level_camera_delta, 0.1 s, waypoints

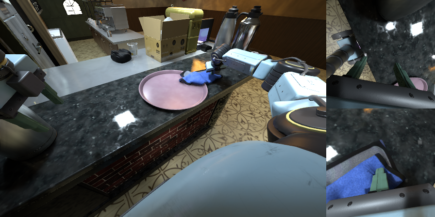R 339 370 711, 22 80 56, 97 -25 -3, 0. L -283 204 186, -5 98 18, -8 -18 98, 71. Camera 1397, 0 71 70, 100 0 0

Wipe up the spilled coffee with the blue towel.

R511504475499500500501 L500500500
